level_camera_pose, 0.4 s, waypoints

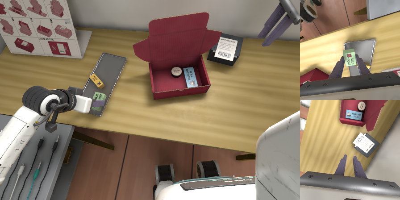R 359 440 399, 0 100 2, -12 -1 99, 26. L -269 581 244, 11 93 36, -95 0 30, 44. Base. Camera 643, -7 92 39, 100 8 0
R590610350500600502488499599026 L433645311511593536405500530044 B500500500

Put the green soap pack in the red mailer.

L465631325503593537400500509043
